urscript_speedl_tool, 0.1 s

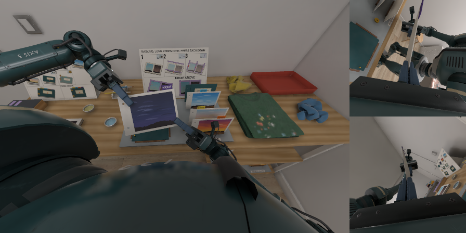R 10 326 252, -77 -54 34, -17 69 70, 1. L -148 260 281, 62 62 -47, 16 -70 -70, 2. Base. Head 22 50. Camera 536, 0 77 64, 100 0 0

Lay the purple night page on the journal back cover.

speedl(in_tool([0.000, 0.000, 0.000, 0.00, 0.00, 0.00]), a=5) # right
rq_move(255) # right
speedl(in_tool([-0.002, 0.003, 0.002, 0.05, 0.01, 0.03]), a=5) # left
rq_move(186) # left
set_base([0.000, 0.000, 0.00])
set_head([0.00, 0.00])
